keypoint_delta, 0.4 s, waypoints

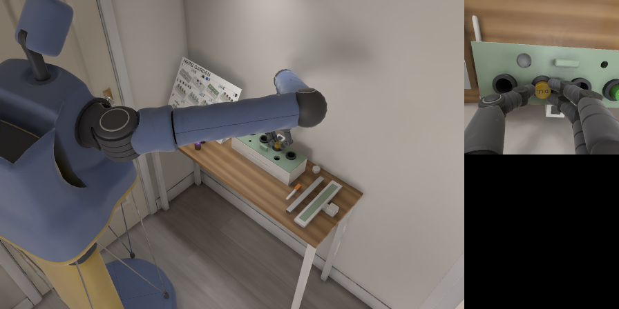R 219 1318 1345, -1 100 0, -72 -1 69, 21, tips 0 -23 176, 15 21 178, -15 20 178. Base. Camera 1441, 0 72 69, 100 0 0

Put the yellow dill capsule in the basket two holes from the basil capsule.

R499502499490500512511500491t500504499i500497499m500497499 B500500500
